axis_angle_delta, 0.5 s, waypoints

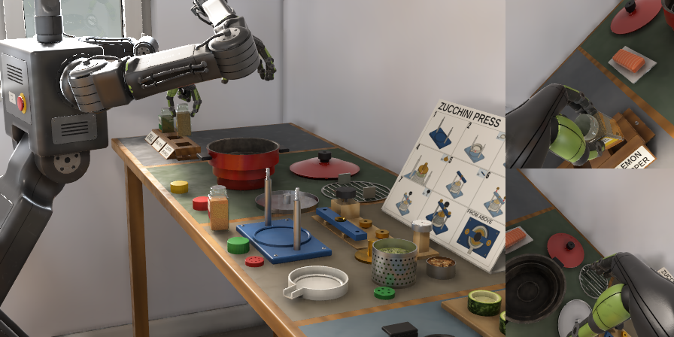R 468 -151 304, 0 0 -100, 100 0 0, 96, tips 15 -12 123, 21 106 124, 4 106 125, -13 107 122, -28 104 102. L 520 289 135, 1 1 -100, -93 37 0, 39, tips 15 -18 124, 24 -72 126, 6 -72 126, -11 -43 56, -22 -42 51. Base. Camera -587 -1830 611, 52 81 -27, 84 -54 -1

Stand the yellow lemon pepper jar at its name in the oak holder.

right position: 0.0 0.0 0.0; rotation: 0.23 -0.96 0.18 0.1
left position: 0.2 1.3 -0.5; rotation: -0.02 -0.01 1.00 9.8; gripper: 2.4; thumb: 0.2 -2.1 -0.4; index: -0.2 1.1 -0.3; middle: 0.0 1.0 -0.3; ring: 0.0 0.0 0.0; little: 0.0 0.0 0.0
base: 0.0 0.0 0.0
